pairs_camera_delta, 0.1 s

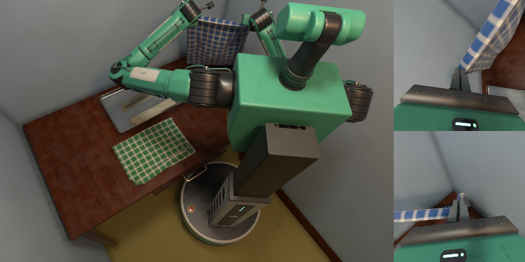R 258 -536 1198, -3 -38 92, 99 9 6, 4. L -26 -559 1183, 1 -38 93, 17 91 37, 2. Base. Camera 1996, 9 -49 -87

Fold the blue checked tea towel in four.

R: position x=+4 y=-12 z=-19 rotation rx=+2.9 ry=+1.0 rz=+0.4 grip=-4 | L: position x=-2 y=-9 z=-19 rotation rx=+3.0 ry=-0.7 rz=+0.4 grip=-2 | base forward=+0 left=+0 turn_left=+0.0
